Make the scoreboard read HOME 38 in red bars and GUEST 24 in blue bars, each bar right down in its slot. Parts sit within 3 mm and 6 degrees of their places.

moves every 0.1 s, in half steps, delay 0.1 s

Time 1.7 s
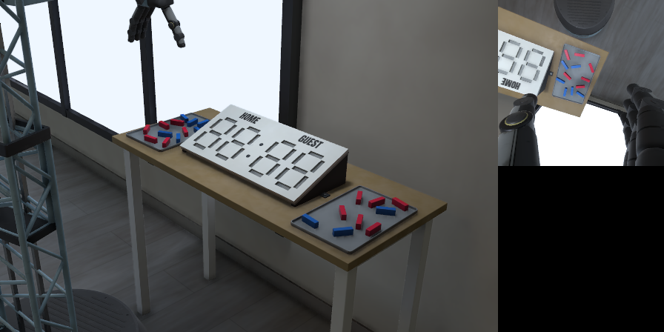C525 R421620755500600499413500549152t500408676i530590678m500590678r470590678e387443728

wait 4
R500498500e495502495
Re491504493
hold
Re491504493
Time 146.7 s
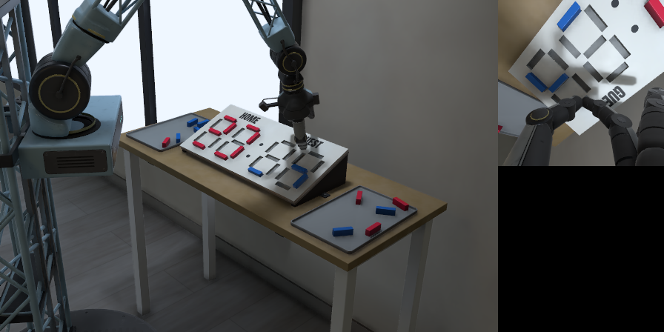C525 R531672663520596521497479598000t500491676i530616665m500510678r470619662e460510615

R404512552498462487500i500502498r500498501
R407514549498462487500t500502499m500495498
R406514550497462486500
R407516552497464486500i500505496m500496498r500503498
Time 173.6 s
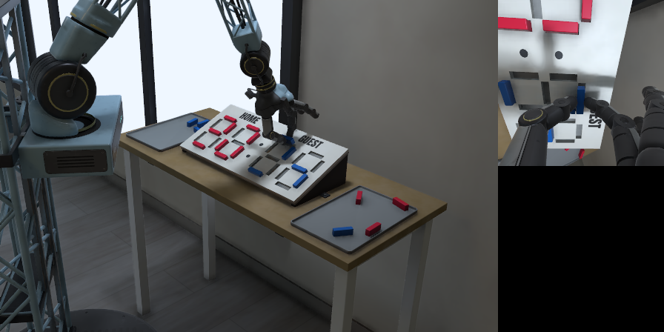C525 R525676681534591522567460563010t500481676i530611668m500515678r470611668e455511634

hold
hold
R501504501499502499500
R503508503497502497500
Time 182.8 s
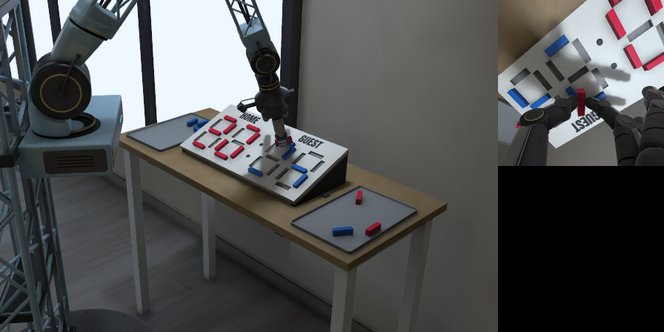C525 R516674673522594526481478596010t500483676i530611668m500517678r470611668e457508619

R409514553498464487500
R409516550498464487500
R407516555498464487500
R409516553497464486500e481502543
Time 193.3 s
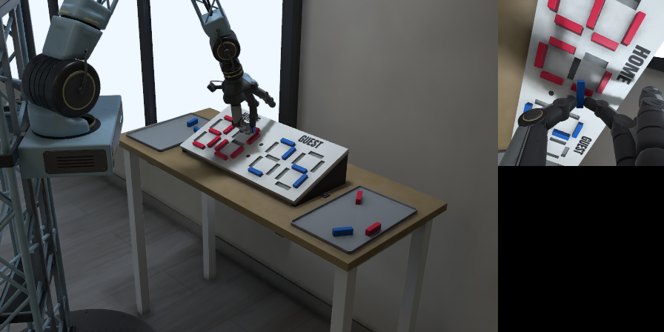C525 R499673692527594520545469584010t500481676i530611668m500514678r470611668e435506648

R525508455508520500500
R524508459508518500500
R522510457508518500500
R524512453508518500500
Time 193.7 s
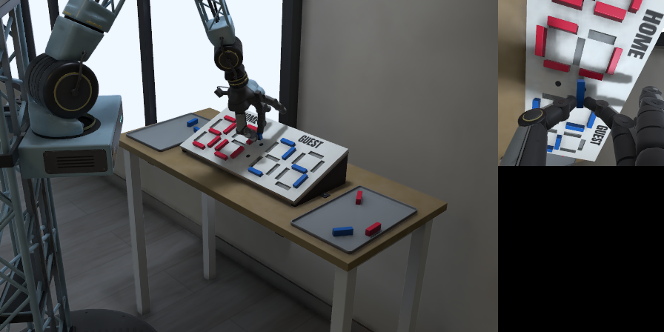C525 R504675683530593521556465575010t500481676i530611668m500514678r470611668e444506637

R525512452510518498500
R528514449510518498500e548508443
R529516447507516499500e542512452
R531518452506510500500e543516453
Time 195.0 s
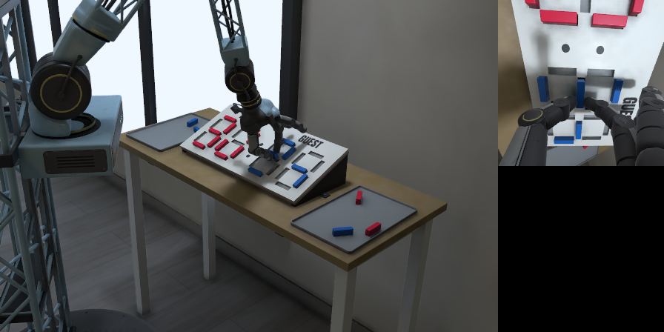C525 R515682667534591523567459563010t500481676i530611668m500514678r470611668e461512620

R507508504499500501500
R507510504
R503508503
R499504501
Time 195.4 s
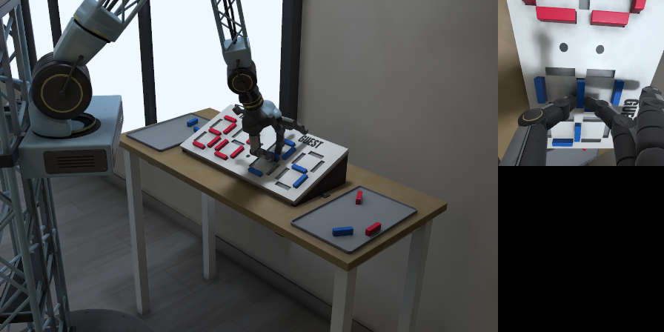C525 R516684667534592522567460563010t500481676i530611668m500514678r470611668e463513621

R500504503501498501500
R501506501507496507500
R506508497511494511500
hold
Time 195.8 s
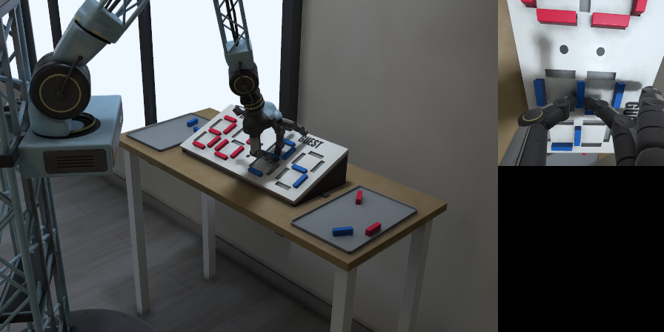C525 R516685668529592526567461563010t500481676i530611668m500514678r470611668e467515615

R503502500506498503500
R500502503
hold
R501502499500500500500t500503499i500504497m500496498
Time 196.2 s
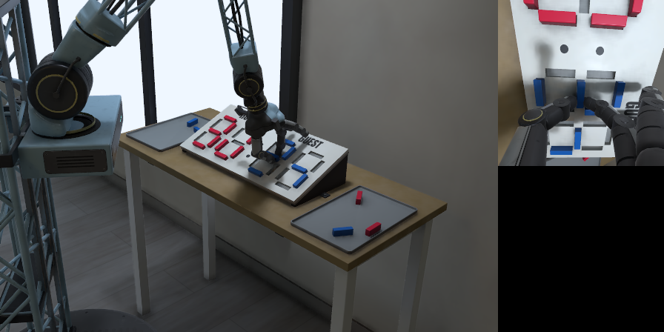C525 R516685668528592529567460563010t500481676i530611668m500514678r470611668e468516611

Rt500501500i500502499m500498500
R500500500t500499500i500501500m500501500
hold
Rt500498500
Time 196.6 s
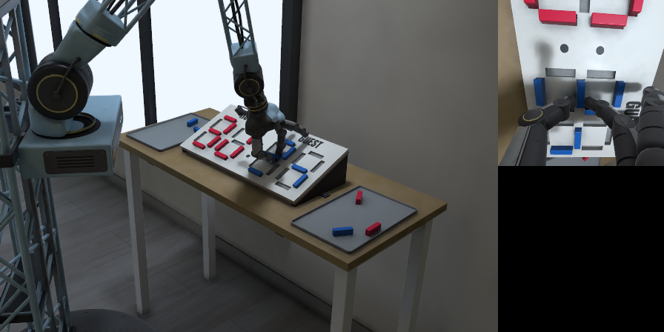C525 R516685668528592528567460563012t500481676i530612668m500516679r470611668e468515611

Rt500498500m500501499
Rt500496500m500503499
R499498499t500492500i500505496m500508500r500505497
R499494499t500487500i500508494m500510500r500509493
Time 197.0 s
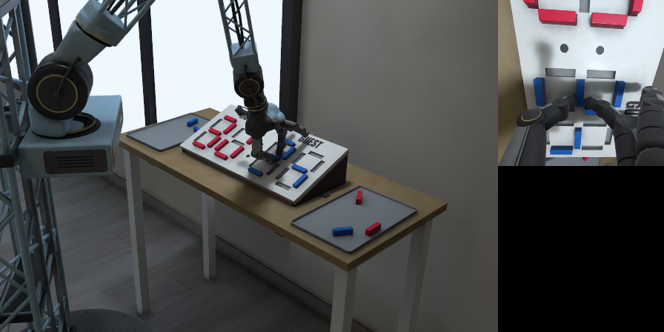C525 R516685668528592528567460563018t500477676i530611668m500519678r470612667e468515611

R499486496t500490500i500510492r500510492
R501478490t500496500r500508493
R514468477500502503500t500501500i500508493r500506495
R532462467499506504500i500505496r500504497
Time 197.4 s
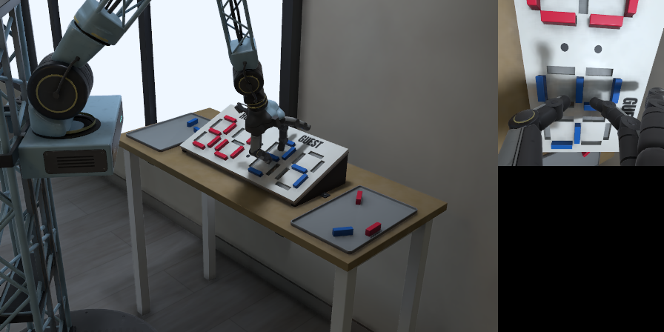C525 R516682666528592528567460563034t500469676i530618663m500526678r470621659e466514610

R555464458500518508500i500505496
R566474456500528514500i500504496
R573484457499532518500e496502530
R573488460496534518500i500503497e503508542
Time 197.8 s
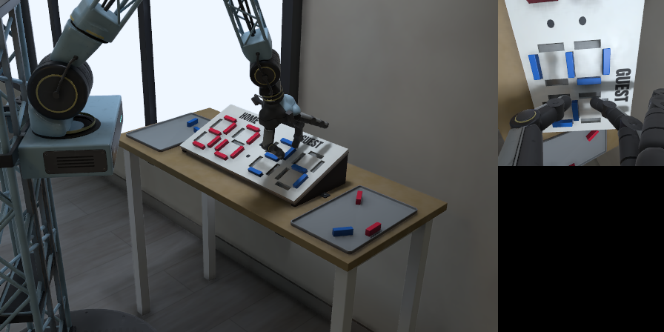C525 R529675657524594524580467550033t500471676i530621660m500527678r470625657e462510611

R572494461495534517500i500503497e510514547
R573496463496534516500e516520549
R573502463496534516500
R575504464494536514500
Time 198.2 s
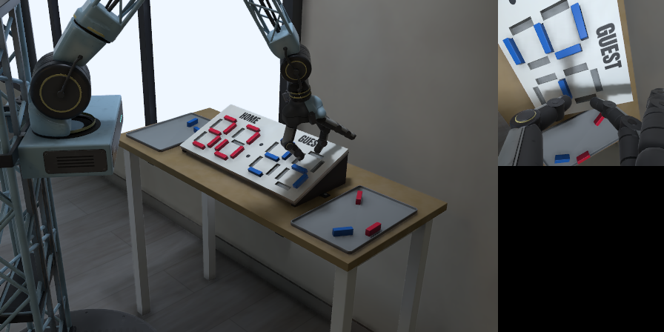C525 R544675649517597517593479530032t500471676i530621661m500527678r470625657e465514619

R573508463493536513500i500503497
R572510464494536511500
R572516464493536510500
R570522465492536511500i500503497
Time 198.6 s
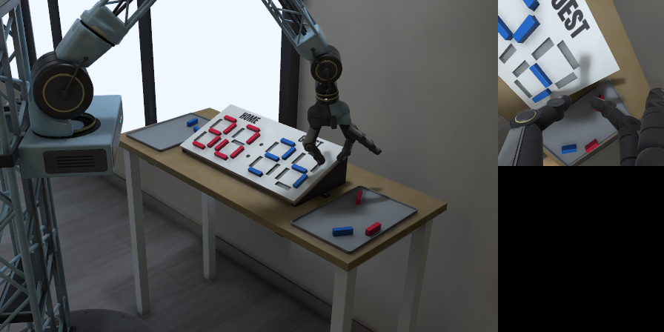C525 R559677641511599509599489505032t500471676i530619662m500527678r470625657e473523627

R568530468492534511500
R565536468492534509500i500503497
R556546471493530507500i500503497
R545552480493526504500i500503497
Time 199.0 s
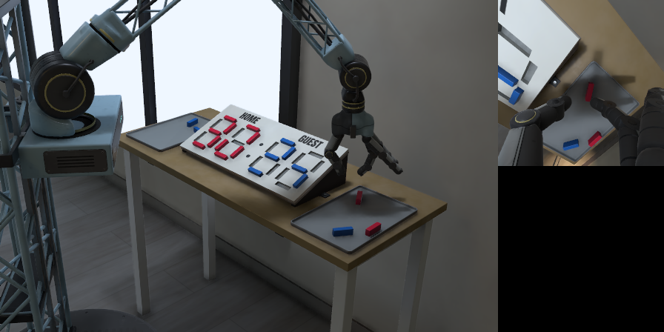C525 R572684635504600502598496482032t500471676i530617663m500527678r470625657e483537634

R528550488494516503500i500503497
R514540494i500504496
R503526497
R501514499i500506495
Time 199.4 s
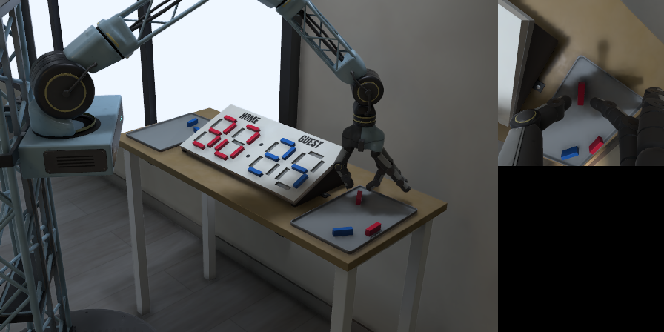C525 R576693633502600499597498475032t500471676i530615665m500527678r470625657e488546636

hold
hold
R499500499i500505496
Ri500505496
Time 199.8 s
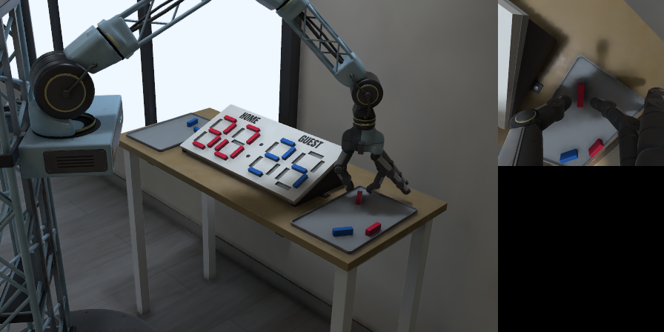C525 R576693633503600499597497475032t500471676i530618663m500527678r470625657e488546636

R500502500t500502500i500506494m500498500
R500512500t500505500m500495500
R499524501t500505500
R499528501t500505500m500495500
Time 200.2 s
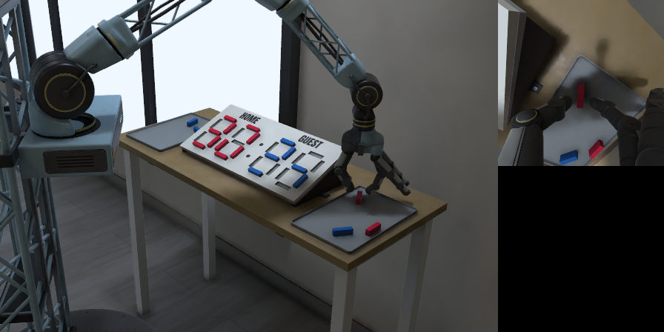C525 R576696633503600499597497475026t500474676i530620661m500523678r470625657e489548636

R500522500t500505500m500495500
R501512499t500505500m500495500
Rt500505500m500495500
Rt500505500m500495500
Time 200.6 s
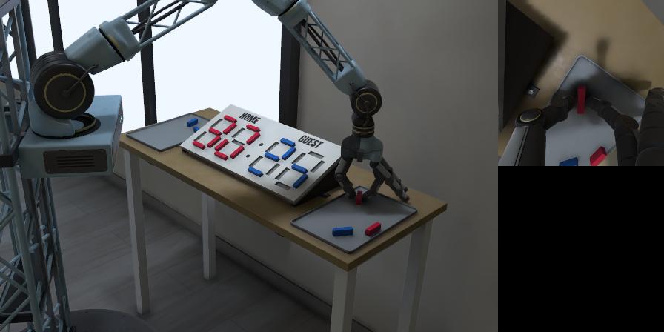C525 R576699633503600499597497475015t500479676i530619662m500518678r470625657e490550636

Rt500505500m500495500
Rt500502500m500498500
R500498500t500502499i500504496m500495498r500498501
R500488500i500501499r500496504
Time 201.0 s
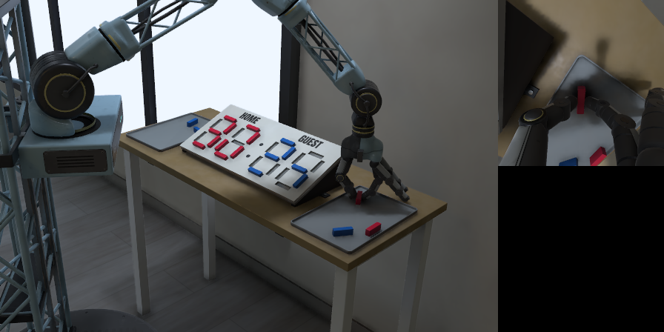C525 R576699633503600499597497475011t500482676i530619662m500516679r470624658e490549636

R497474500t500504499i500500499m500493498r500493506
R493452504500498500500i500499500m500494498r500492506
R486432509501496499500r500494505
R469416520503488497500i500502498r500495503e449430500
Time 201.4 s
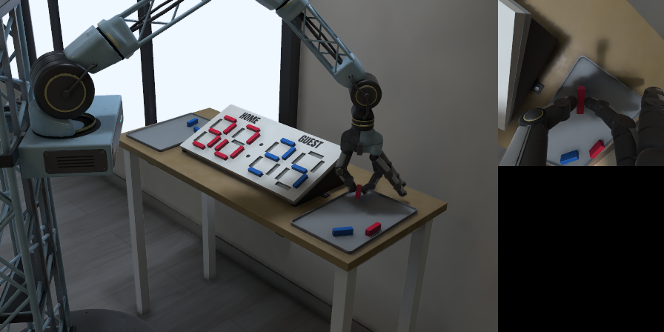C525 R574690634503600499597497477010t500482676i530613667m500515678r470616664e486543636

R449410532504480493500r500495503
R431420547506474491500r500497502
R418438555504470490500r500498502
R411458559503468491500
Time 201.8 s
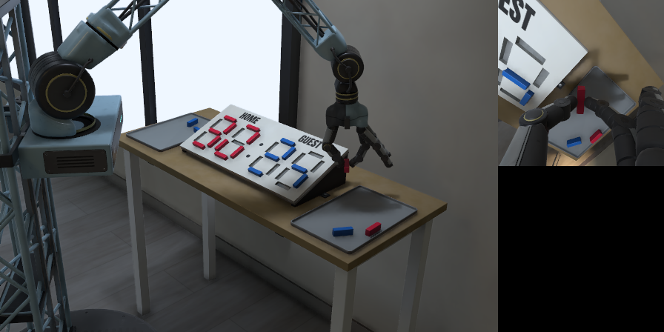C525 R562674642510599504599491493010t500482676i530611668m500515678r470612667e472525635

R406470565504468490500
R403482567504468490500
R400490565503470489500r500501499
R402496566501470487500
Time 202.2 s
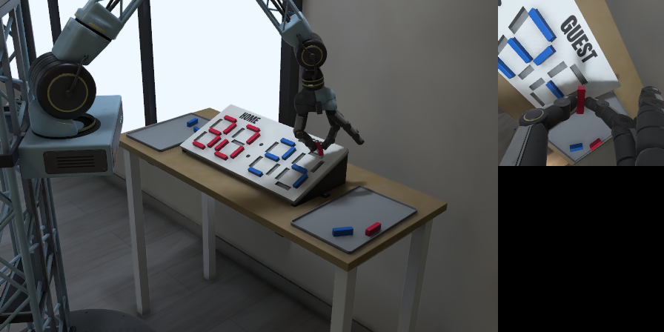C525 R542670655516598509597482515010t500482676i530611668m500515678r470611668e458513633

R400502567501470487500
R402508566503470489500t500504498r500499500
R403510567501470490500
R403514567500468489500
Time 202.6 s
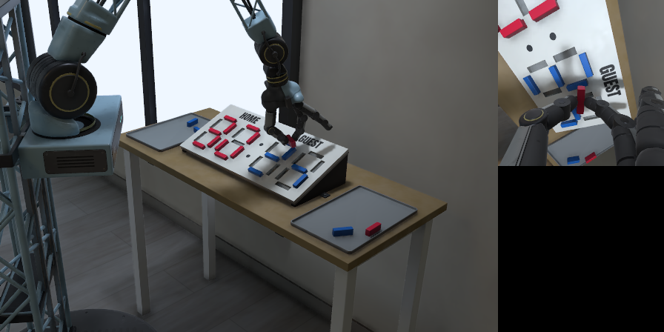C525 R525671667522597513591474533010t500482676i530611668m500515678r470611667e450508633

R403516570500468486500
R403520567500470486500
R404522566498472484500
R406526567498474484500
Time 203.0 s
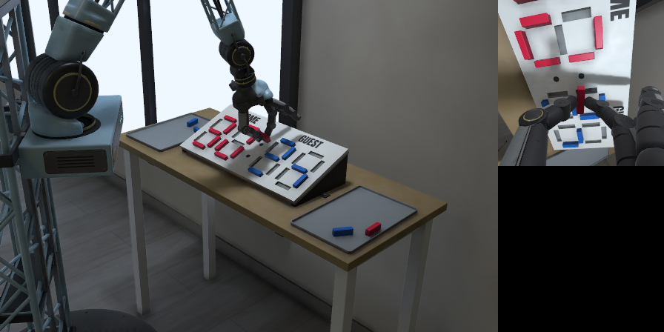C525 R503674683530594519577465554010t500482676i530611668m500515678r470610667e440506641

R412528567498476487500
R427528557500484492500e469514557
R447526546e481516548
R469524529500498500500e495516534
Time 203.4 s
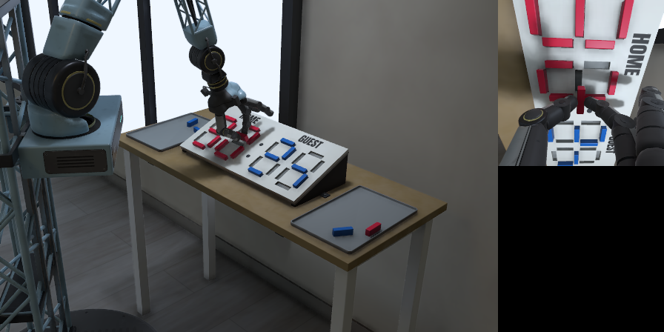C525 R488680695534592522567460562010t500482676i530611668m500515678r470610667e433508654

R486518517500498500500e503512520
R497510506e506508508
R500502503e504502501
Re501500499
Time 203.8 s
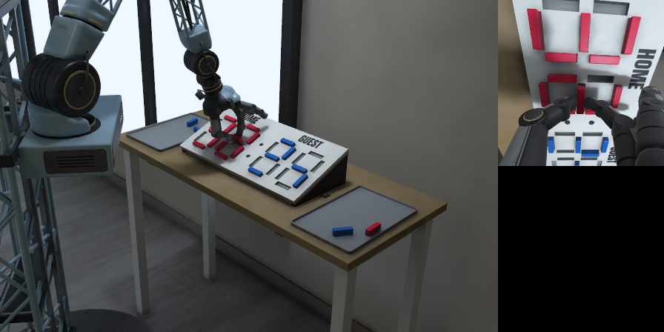C525 R486683697534592522567460563010t500482676i530611668m500515678r470610667e433510657

hold
hold
R499500499
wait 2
R501504501499500499500
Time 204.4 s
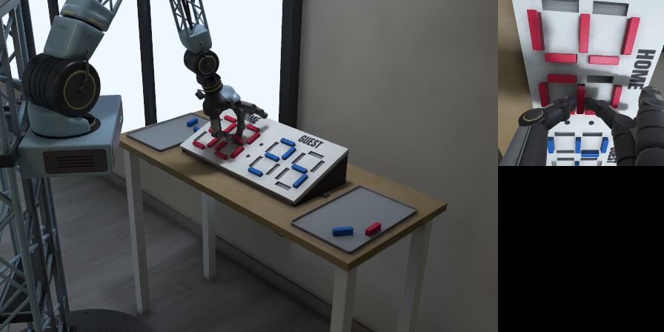C525 R486682697534592522567460563010t500482676i530611668m500515678r470610667e433510656

R504508504496502496500
R504510504
R501508504499500499500
R501506501
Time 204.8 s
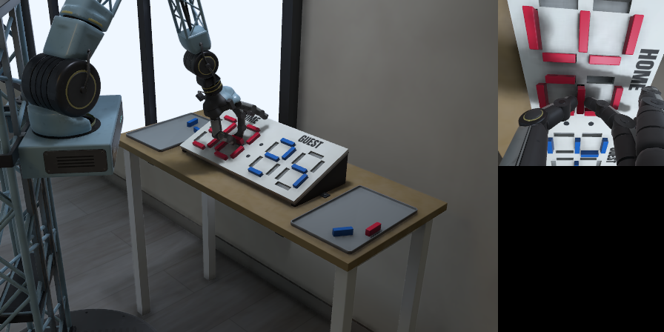C525 R487684698535591520567460563010t500482676i530611668m500515678r470610667e431512661

R500504503501498501500
R500504503506496506500
R506506497509496508500
R507504496511496508500
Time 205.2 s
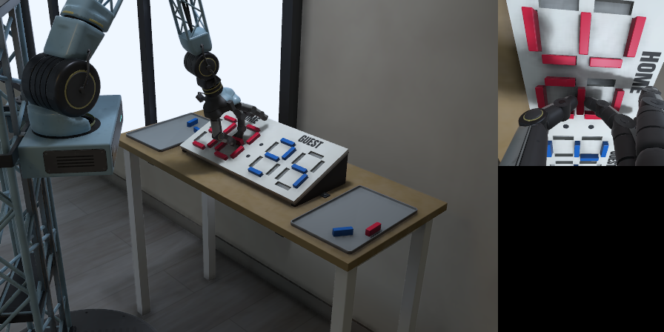C525 R486685698534592522566460564010t500482676i530611668m500515678r470610667e434512659

hold
hold
R500502500
hold
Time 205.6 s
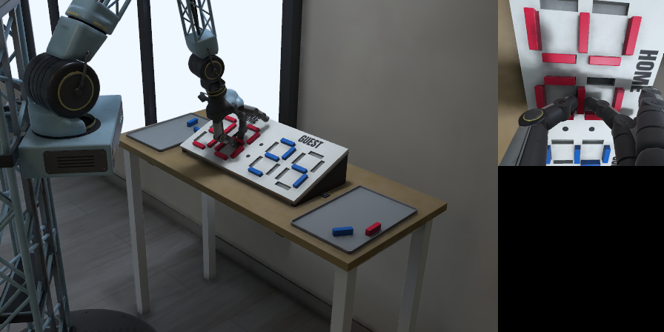C525 R487685698530592527567460563010t500482676i530611668m500515678r470610667e443512651

Rt500502500i500504497m500496499
Rt500501500i500501499m500499500
R500500500t500499500i500501500m500501500
hold
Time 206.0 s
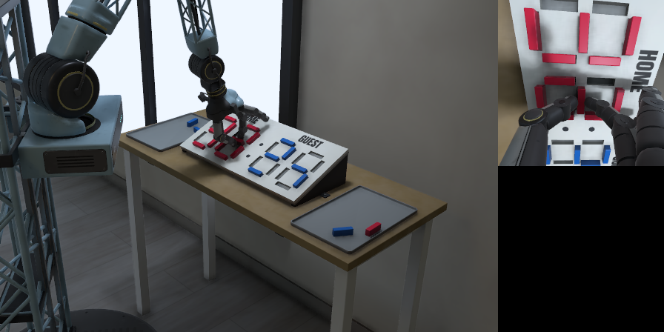C525 R487685698530592527567460563011t500482676i530610669m500516679r470610667e443512651

Rt500498500m500500499
Rt500498500i500501500m500501499
R499500499t500495500m500504499
R499498499t500490500i500505496m500508500r500506496
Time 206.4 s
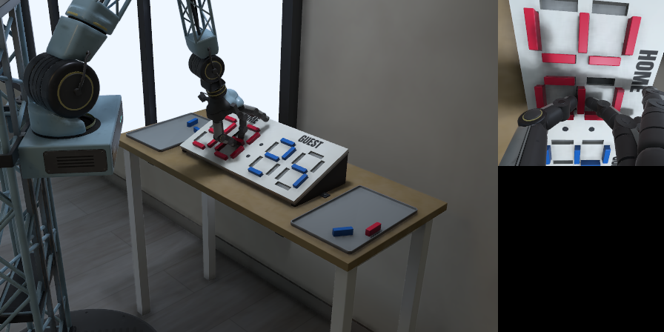C525 R487685698530592527567460563013t500481675i530612668m500518678r470610667e443512651

R497492497t500486500i500508494m500509500r500510493
R494484500t500492500i500506495r500510492
R487478507t500497500i500505496r500508494
R476470524499500501500i500505496r500505496
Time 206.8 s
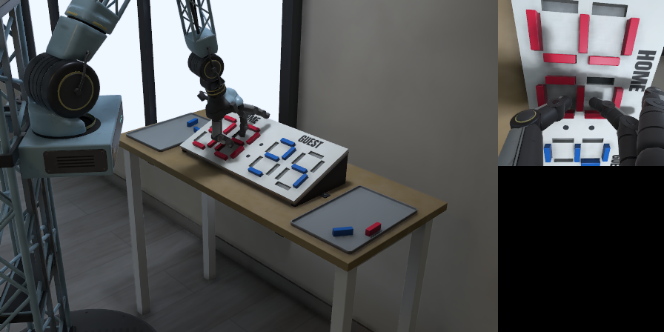C525 R486683698530592527567460563033t500470676i530615665m500526678r470620661e440510650

R469464537i500506495r500504497
R467464548497502506500
R468468550496504507500i500505496
R469470551494504509500
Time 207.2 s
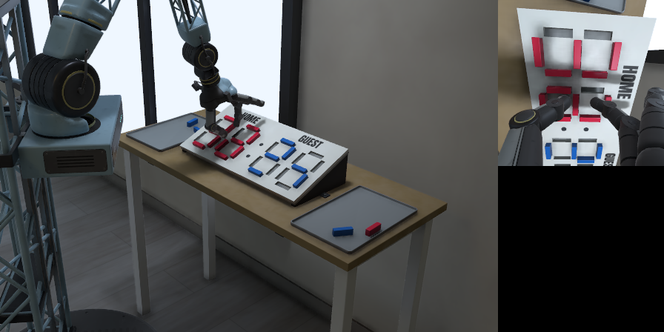C525 R480677706528593526568462563033t500470676i530617664m500527678r470625657e427506654

R465470555494504509500i500505496
R465470558494506509500i500505496e435500532
R462474564493508510500i500504496e445504530
R460476573492508511500e449510534
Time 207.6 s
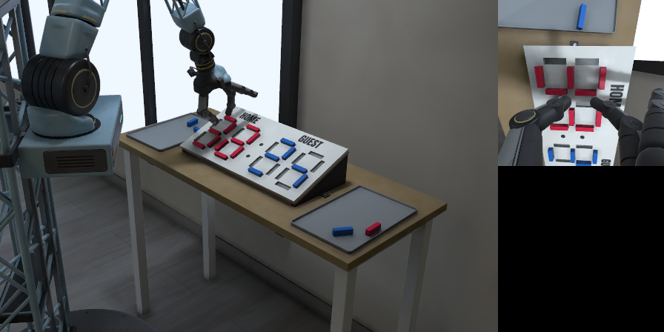C525 R474671715523595522572468562033t500470676i530622660m500527678r470625657e417506659

R454478584490508513500i500503497e451516541
R449486592490508513500i500505496e457524550
R449498592490508513500i500503497e467534557
R451516590490508513500i500503497e478544562
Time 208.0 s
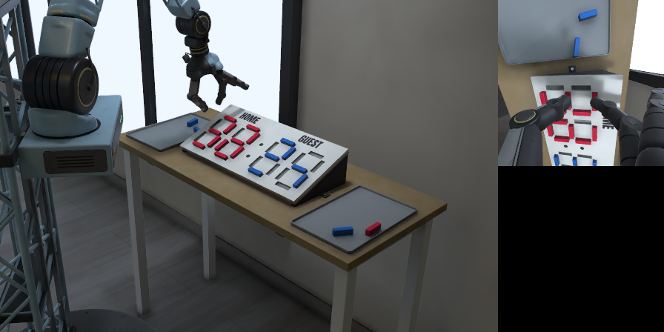C525 R463667734515598513579480558033t500470676i530623658m500527678r470625657e405510670

R454536584490508513500i500501499e491554569
R464562571490510513500
R472580554492508511500
R483586534493506510500
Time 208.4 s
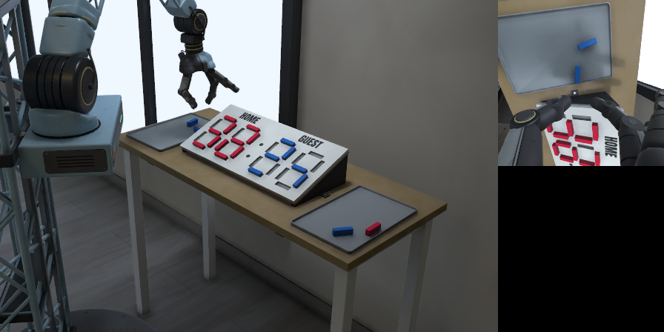C525 R455676750507600505584492554033t500470676i530625656m500527678r470625657e405523685

R492578517496506507500
R497560506499504504500
R499540501
R500522500
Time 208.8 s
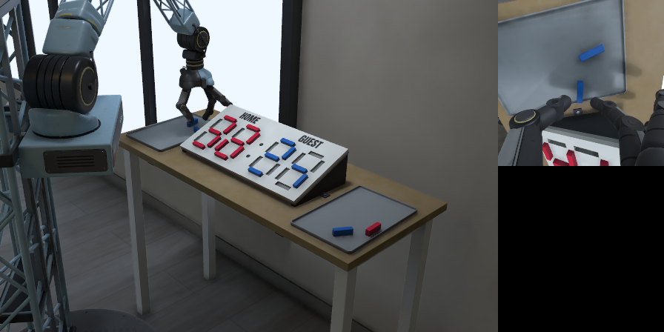C525 R453691753503600501586497552033t500470676i530625657m500527678r470625657e408533693

R500512500
hold
hold
hold
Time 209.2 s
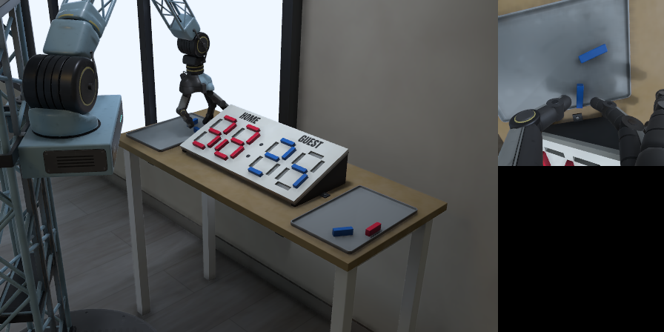C525 R453693754503600501586497552033t500470676i530625657m500527678r470625657e409534694

R500512497500498500500t500502500m500498500
R500526497t500504500m500495500
R500530497t500504500m500495500
R500522500t500504500m500495500
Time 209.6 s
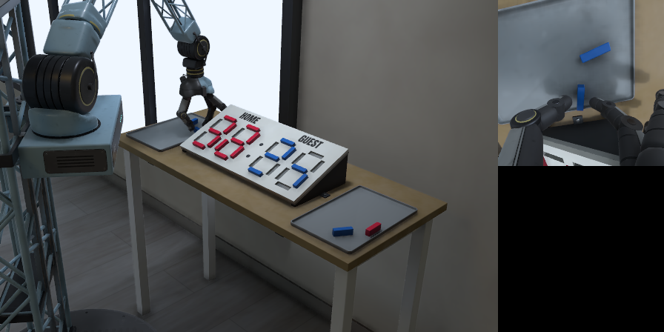C525 R453697753503600501585497552027t500473676i530625657m500524678r470625657e410536695

Rt500504500m500495500
R499504499t500504500m500495500
Rt500504500m500495500
Rt500504500m500495500
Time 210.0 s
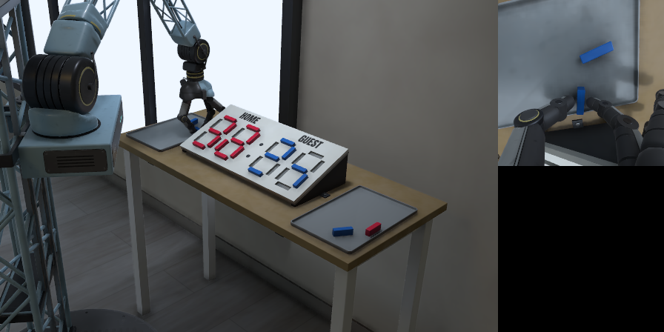C525 R453699753503600501585497552018t500477676i530625657m500519678r470625657e410537696

Rt500504500m500495500
R500496500t500504500m500495500
R500486500t500501501m500498500
R501474499t500502499i500497502m500495498r500499501
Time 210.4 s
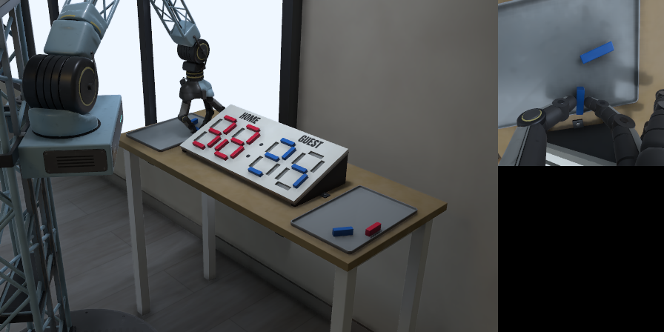C525 R452698753503600501585497552011t500480676i530625657m500515679r470625657e410536695

R501452496i500494505r500496504
R504430493500502500500t500504499i500493506m500494498r500494505
R511408483501508499500t500504499i500494505r500494505
R518396473503516497500i500493506r500495504
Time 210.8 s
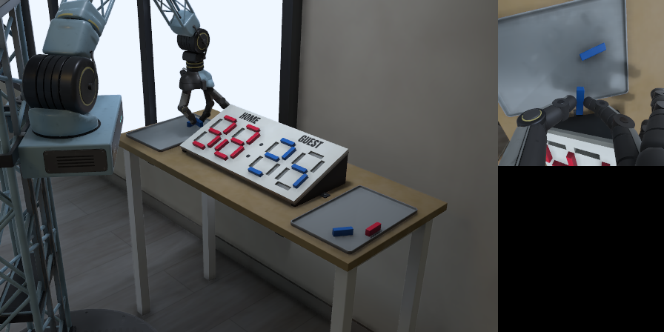C525 R453687752503600502586497551010t500480676i530619661m500514678r470620661e409531691

R526392459503522497500i500494505r500495504e471432438
R531398449503528497500
R538408439504530496500i500499500r500497502
R545416429506532497500i500502498r500498501
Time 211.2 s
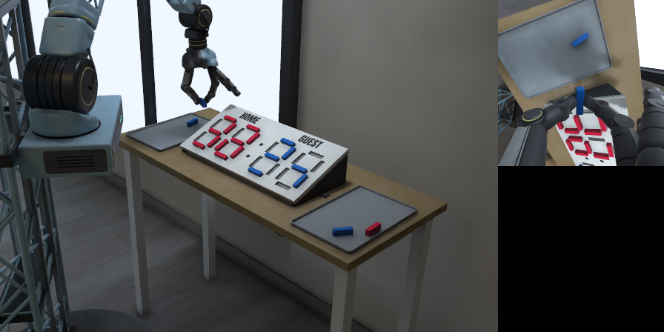C525 R460664742506600504594493534010t500480676i530613667m500514678r470615665e403514675

R547426420506530497500i500502499
R550434415506532497500i500497502r500497502
R553444412506532497500i500496502
R557450408504530499500i500499501
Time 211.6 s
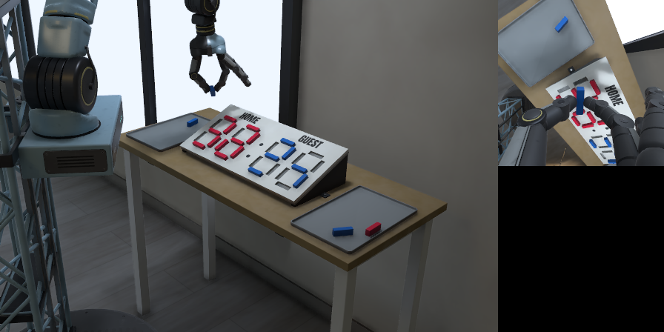C525 R470650725510599508599490511010t500480676i530611668m500514678r470612667e402503660

R560460405504530499500i500499500e501470445
R561466403506530497500
R561472403506532497500i500500499
R564478403506532497500i500500499
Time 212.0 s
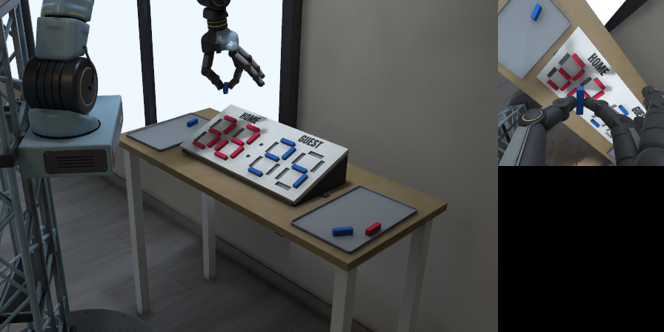C525 R482643706513599510599488489010t500481676i530610668m500514678r470611668e403497648

R567486403507530499500
R567494403507530499500
R570500403508530497500
R568510405508530497500
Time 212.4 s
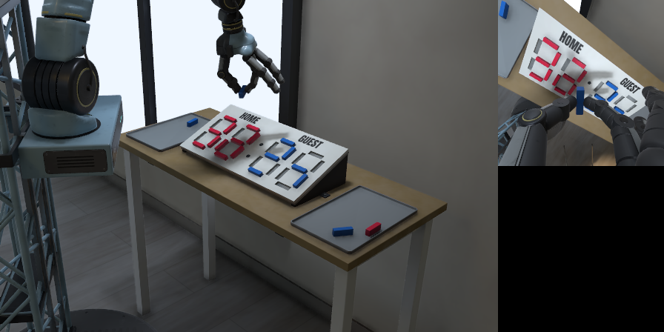C525 R496641686516598513594489467010t500481676i530610667m500514678r470611668e408495640

R573520409510530498500
R574528413508532500500e550512504
R573540423508530500500e555520518
R569548433507528499500
